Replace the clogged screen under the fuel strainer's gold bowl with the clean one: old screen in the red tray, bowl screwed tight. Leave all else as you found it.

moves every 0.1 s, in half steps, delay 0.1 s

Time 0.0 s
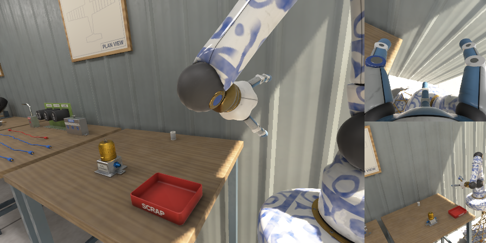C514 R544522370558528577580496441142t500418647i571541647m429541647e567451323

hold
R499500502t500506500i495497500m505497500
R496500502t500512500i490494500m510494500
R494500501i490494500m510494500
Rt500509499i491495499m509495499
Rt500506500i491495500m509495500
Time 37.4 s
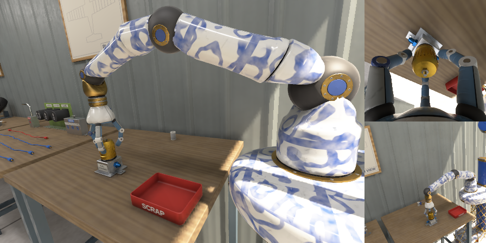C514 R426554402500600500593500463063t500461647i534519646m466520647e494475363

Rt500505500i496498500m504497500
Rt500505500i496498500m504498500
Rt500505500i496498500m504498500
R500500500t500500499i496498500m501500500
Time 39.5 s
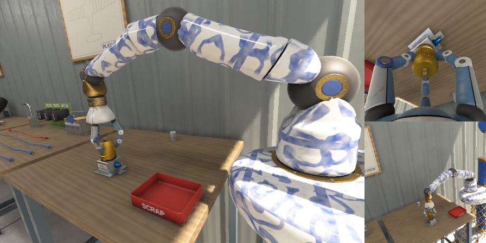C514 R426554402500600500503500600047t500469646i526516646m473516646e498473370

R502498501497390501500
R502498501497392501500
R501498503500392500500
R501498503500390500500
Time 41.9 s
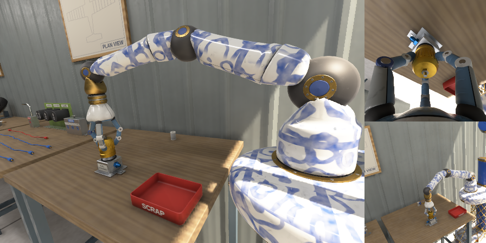C514 R426553402500600500596500471047t500469646i526516646m472516646e505478388

hold
Rt500532484m538474473
hold
R500496500
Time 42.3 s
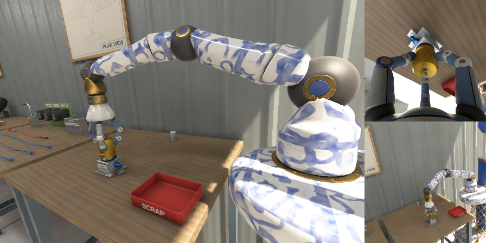C514 R426553402500600500596500472047t500469646i526516646m472516646e505478388

R500484500
R500468500
R500446500
R503432502
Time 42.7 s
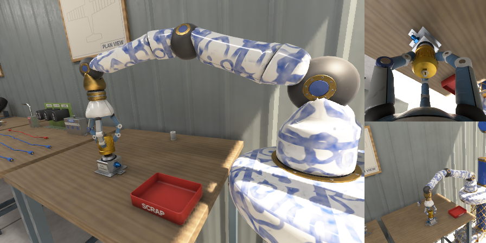C514 R426548402500600500596500472047t500469646i526516646m472516646e505477388

R513440513500508500500
R529462526500516500500
R547484542498524499500
R560498554498530499500
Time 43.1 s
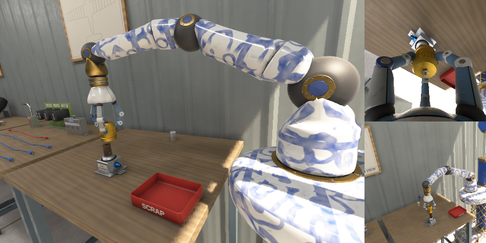C514 R430538405500600500594500465047t500469646i526516646m472516646e508472388

R568504561500536500500
R571508560500536500500
R565518554500532500500
R553530547501528498500
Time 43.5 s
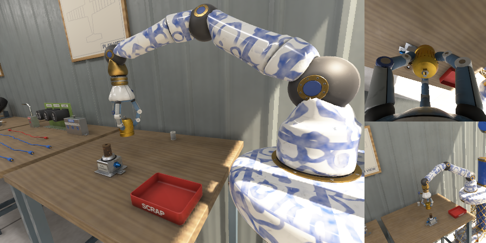C514 R444540417499600500582500443047t500469646i526516646m472516646e519465394

R536552533499520497500
R523574520498512499500
R513590509500506500500
R506592502
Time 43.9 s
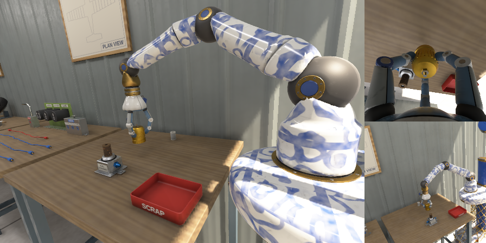C514 R451552424500600499574500433047t500469646i526516646m472516646e524465398

R501576498
R498554499
R500532500
R500520500
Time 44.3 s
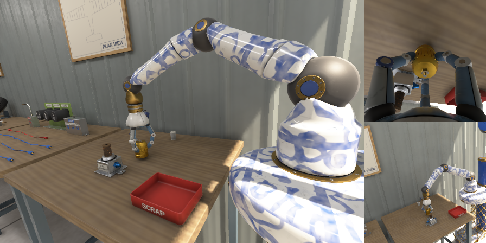C514 R451567424500600500574500432047t500469646i526516646m472516646e521471401

R500510500
hold
hold
Rt500525490i471481483m531480482
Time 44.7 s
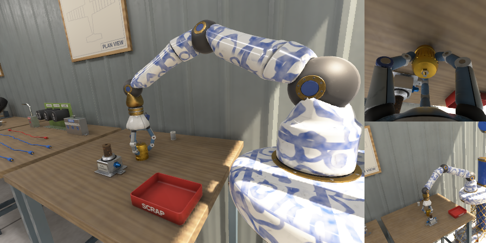C514 R451569424500600500574500433047t500469646i526516646m472516646e521472402

R500498500500502500500t500509497i489493496m512492496
Rt500499500i500500501m500500501
R500494500500498500500t500499500i501501500m499501500
R500476500t500499500i501501500m499501500
R500454500t500499499i501501499m499501499
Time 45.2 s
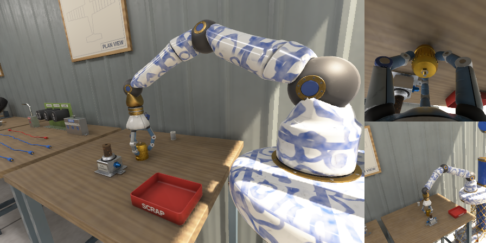C514 R451569424500600500574500432051t500466646i528517647m470517647e521472401

R498424499t500495500i505503500m496502500
R496408495503502502500t500493500i507504500m495503500
R487416484509504508500t500495500i506503500
R475436472515506514500t500498500
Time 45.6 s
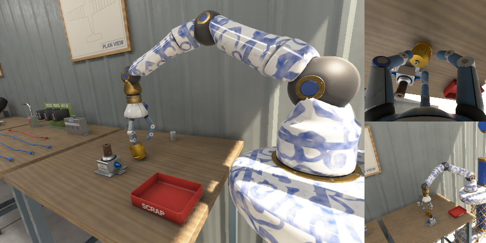C514 R451555423499600501574501432059t500462646i532519646m467519647e523466399

R466456461521508519500m499501500
R461472453526510522500
R459478449527510525500t500500501
R459482449527510525500
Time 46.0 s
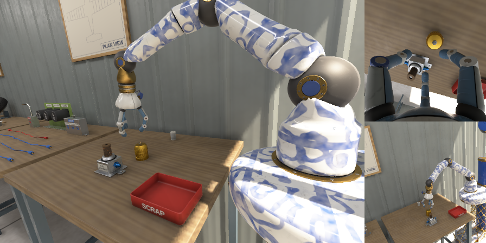C514 R444545417487598516568521430065t500460646i535521646m465520647e525454389

R458482451528512523500e487470436
R456484450528512523500
R458486451528510523500
R462492456525510521500
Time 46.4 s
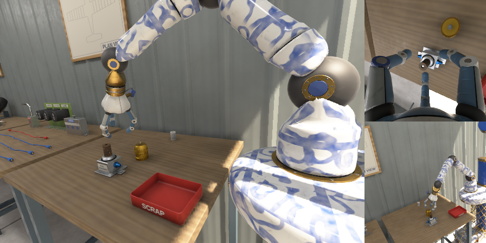C514 R435541407473589536557545432065t500460647i535521646m465520647e522448376

R470504469520508518500
R478516483513504513500
R487518494506502506500
R496514499
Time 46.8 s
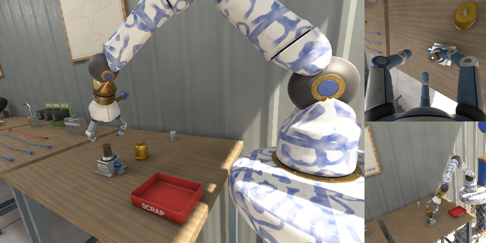C514 R428541401464579550547562437065t500460647i535521646m465520647e517447365

R499508502
hold
hold
hold
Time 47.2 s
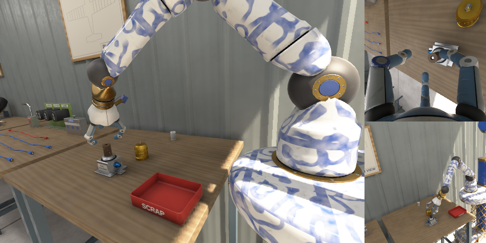C514 R427543400463578550546562437065t500460647i535521646m465520647e516448364

R501514503t500506500i496497501m504497500
R498530506
R497540508t500506500m504497500
R496542507t500504500i495497500m505498500
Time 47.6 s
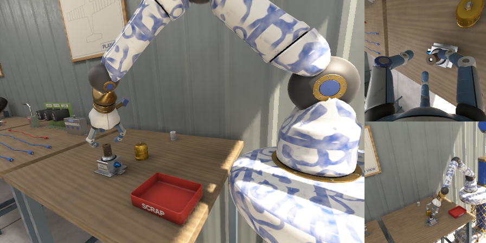C514 R427547401464578550546562437057t500465647i532519647m468518647e514450365

R497534505t500502500i498499500m501500500
R498522503t500506498i493496498m507497498
Rt500501500i498499500m502499500
Rm502499500
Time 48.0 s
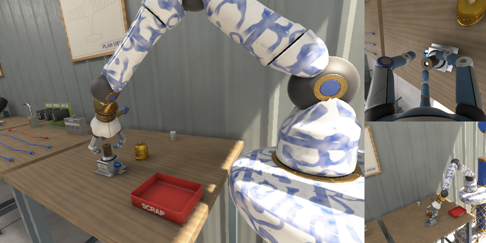C514 R426553402463578550546562437047t500470646i527516646m472516646e511453365

hold
Rt500499500
Ri495497501m504497501
Ri496498501
Ri496498501
Ri496498501m504498501
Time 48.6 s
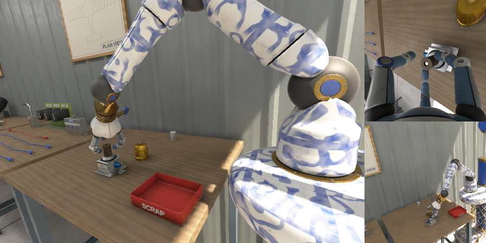C514 R426553402463578550546562437044t500468647i525514648m475514647e511453365

Ri496498501m504498501
Ri496498501m504498501
Ri496498501m504498501
Ri496497501m504498501
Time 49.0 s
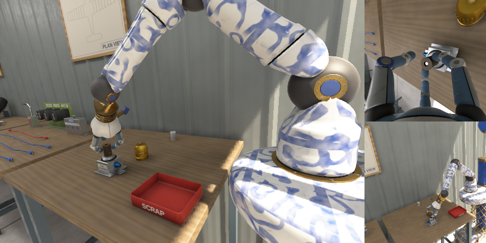C514 R426553402463578550546562437038t500468647i521512649m479512648e511453365

Rm504498501
Ri496498500
Ri494497499m505498500
Rm506498500
hold
Rm506498499
R499492504
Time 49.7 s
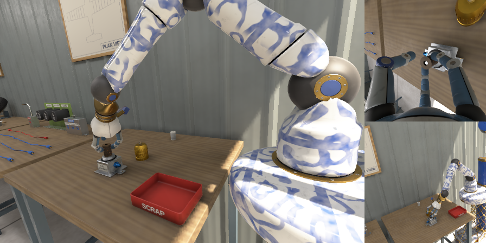C514 R426553402463578550546562437035t500468647i520511651m480511651e511453365

R499480504
R498456503
R499438502
R510438495500502500500
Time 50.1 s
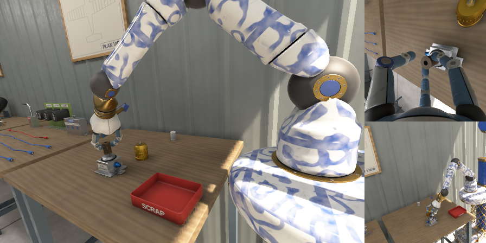C514 R426549402463578550546562437036t500468647i520512651m480512652e513451365

R523454484
R545476467497504498500
R567498453495506497500
R580510443493508496500
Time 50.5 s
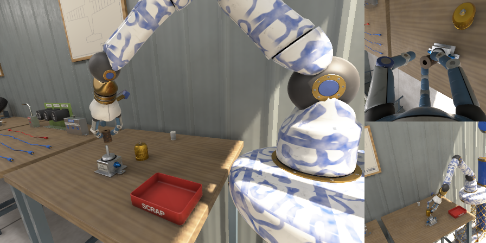C514 R431539399464579550545562435035t500468647i520510651m480510652e520445363

R585514439494508494500
R586514437494508494500
R588514438492508495500
R588514438492508495500
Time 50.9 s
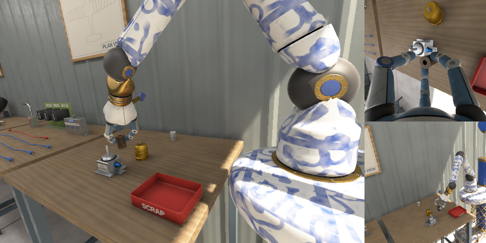C514 R448542387469581549543558431035t500468647i520510651m480510652e528438356

R588514438493508493500
R587514435493508493500
R586516437493508493500
R584522440493508496500
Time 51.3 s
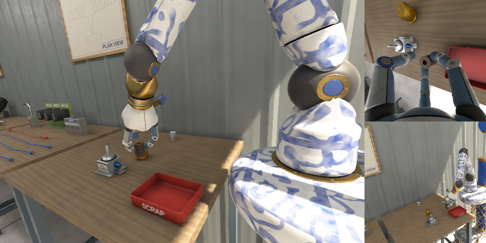C514 R466545374474585546541553426035t500468647i520510651m480510652e537433351

R579530444493508496500
R559536457
R537540472498502496500
R520532487
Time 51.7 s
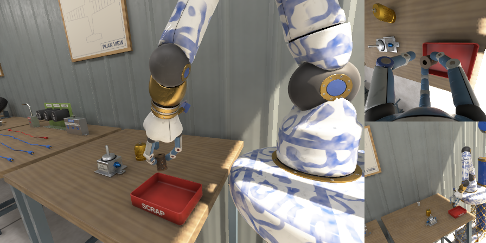C514 R482550363477587544538550422035t500468647i520510651m480510652e542431346

R509518494
R504508498
R500502500498500499500
R500500500
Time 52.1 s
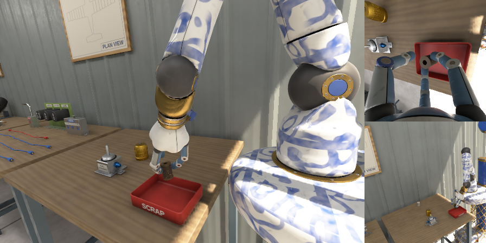C514 R485555361478587544538549422035t500468647i520510651m480510652e538432346

hold
R500504500
R497520501
R494536501
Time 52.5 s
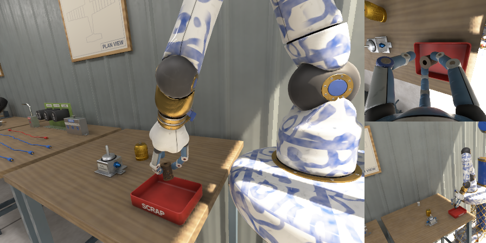C514 R485555361479588543539548421035t500468647i520510651m480510652e538432346

R493546500
R494544498
R496534499e462522507
R496522499e476516508
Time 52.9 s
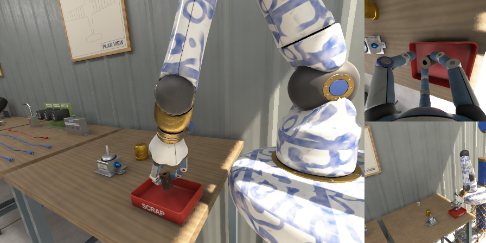C514 R483563361479588543539548421035t500468647i520510651m480510652e529436347

R497510501
hold
hold
Ri505503500m495503500
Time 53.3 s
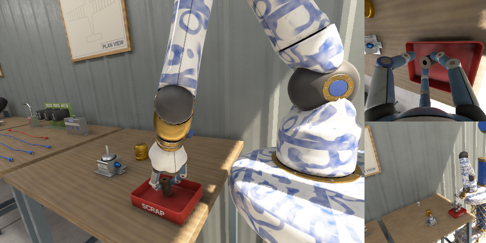C514 R483567361479588543539548422035t500468647i520510651m480510652e525438348

Ri504503499m496503499
hold
Ri504503499m496503499
Ri504503499m496503499
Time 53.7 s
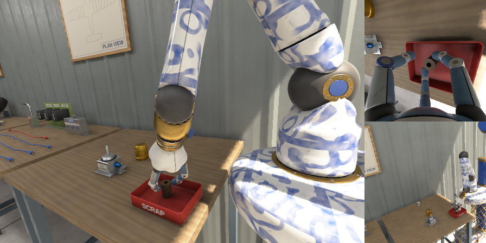C514 R483567361478588543539548422040t500468647i523512650m477513651e525438348

Ri504503499m496503499
Ri504503499m496503499
Ri504503499m496503499
Ri504503499m496502499
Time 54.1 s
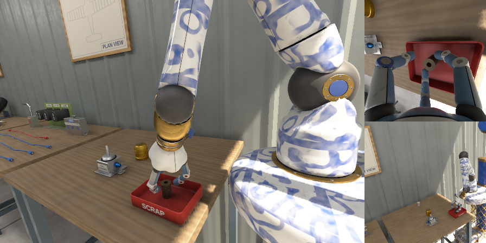C514 R483567361478588543539548422048t500468647i528515649m472516650e525438348

Ri504503499m496502499
Ri502502499m497502499
Ri500501498m498501498
R500496500t500498500i498499499m502499498
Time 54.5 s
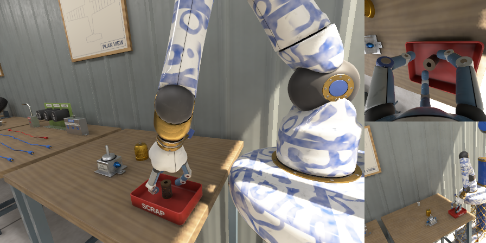C514 R483567361478588543539548422054t500468647i531518648m468518648e525438348

R500476500t500494500i501501499m499501499
R501454506500502500500
R499444523501508503500i502501500m498501500
R498446544500514507500
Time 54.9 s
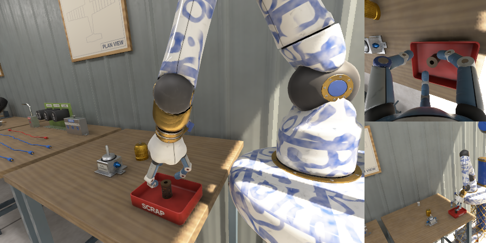C514 R483561362479587544538548421058t500463647i532519647m468519647e530436348

R497462570499522509500
R499480590500530512500
R497492603500534514500
R498494609499536516500
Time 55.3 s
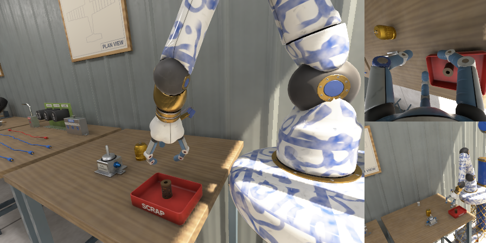C514 R482554377480586546520550416059t500462647i532519647m467519647e538432350

R498494609499536516500
R497494610501536517500
R497496610500536514500
R499496612500536514500
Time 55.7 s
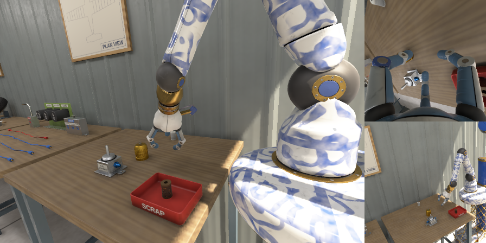C514 R482553400483585550492550414059t500462647i532519647m467519647e537433356

R498496613496536514500
R496496612492534512500
R496498612485532509500
R496500612481532507500
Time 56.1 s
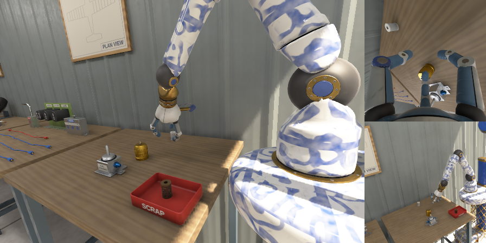C514 R482552420488585550469545416059t500462647i532519647m467519647e535437365

R497502608476530504500
R498504602475526502500
R499504597470524502500
R499506593470522502500
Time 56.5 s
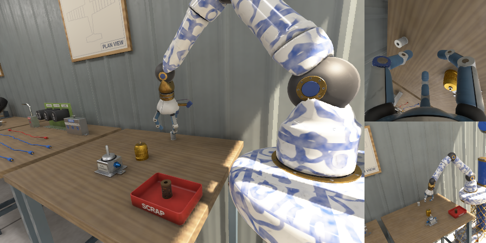C514 R481553445496594535448528419059t500462647i532519647m467519647e536444384

R498506592470522502500
R499508590471522500500
R500510588471522500500
R500516581475520502500
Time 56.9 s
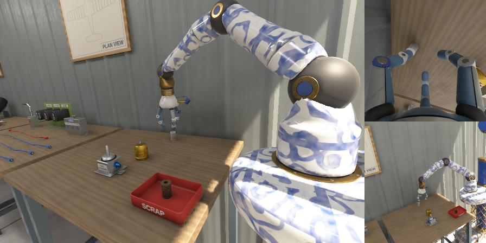C514 R481554463500599513435510424059t500462647i532519647m467519647e536459402

R500524562480516501500
R500528540488510500500
R498522518
R498514506
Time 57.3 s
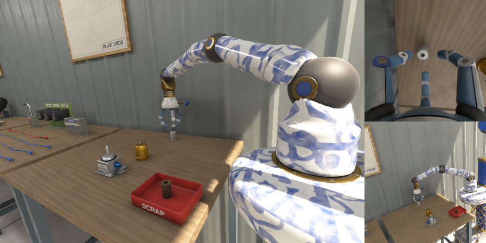C514 R481560474501600500428500430059t500462647i532519647m467519647e532479413

R499506502502500501500
hold
R500500500
hold
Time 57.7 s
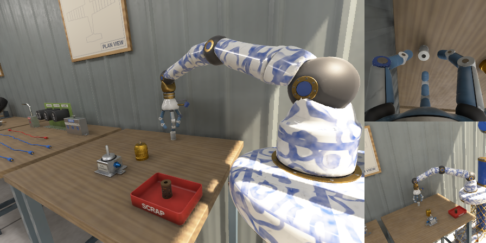C514 R481561474500600500428500430059t500462647i532519647m467519647e532481414

R500502500t500503500i497498500m503498500
R499522504t500505500i495497500m505497500
R498542506t500505500
R499546504t500505500i495497500m505497500
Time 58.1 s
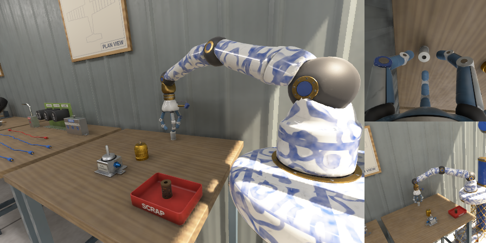C514 R481564474500600500428500430052t500466647i529517647m470517647e532482414

R501536503t500505500i495497500m505497500
R502520501t500505500i495497500m505497500
Rt500505500i495497500m505497500
Rt500505500i495497500m505497500
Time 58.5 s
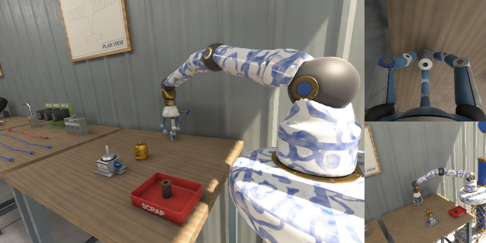C514 R481570475500600500428500430040t500472647i524514647m476514647e531487415

Rt500505500i495497500m505497500
Rt500505500i495497500m505497500
Rt500505500i495497500m505497500
Rt500505500i495497500m505497500
